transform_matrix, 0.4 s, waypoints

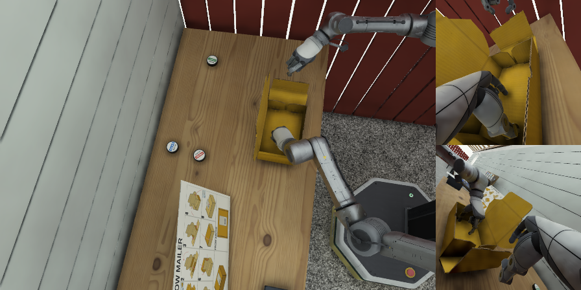R 646 -423 155, 36 31 -88, 54 70 47, 25, tips 15 23 122, 17 80 123, 7 47 80, -11 43 71. L 645 -177 17, 0 0 -100, -55 83 0, 48, tips 12 -8 133, 16 -96 135, 7 -47 80, -11 -44 71. Base. Camera 718 327 1388, 13 -31 -94, -98 -18 -7
right matrix: -0.763 0.536 0.361 0.646 0.640 0.704 0.307 -0.423 -0.090 0.466 -0.880 0.155; gripper: 0.025; thumb: 0.015 0.023 0.122; index: 0.017 0.080 0.123; middle: 0.007 0.047 0.080; ring: -0.011 0.043 0.071
left matrix: -0.835 -0.551 0.004 0.645 -0.551 0.835 0.003 -0.177 -0.005 0.000 -1.000 0.017; gripper: 0.048; thumb: 0.012 -0.008 0.133; index: 0.016 -0.096 0.135; middle: 0.007 -0.047 0.080; ring: -0.011 -0.044 0.071
base: 0.000 0.000 0.000

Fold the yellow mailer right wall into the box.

right matrix: -0.770 0.507 0.388 0.643 0.638 0.615 0.462 -0.442 -0.004 0.603 -0.797 0.119; gripper: 0.032; thumb: 0.014 0.017 0.124; index: 0.016 0.084 0.125
left matrix: -0.832 -0.554 0.001 0.644 -0.554 0.832 -0.001 -0.176 0.000 -0.001 -1.000 0.004; gripper: 0.045; thumb: 0.013 -0.012 0.134; index: 0.017 -0.098 0.135
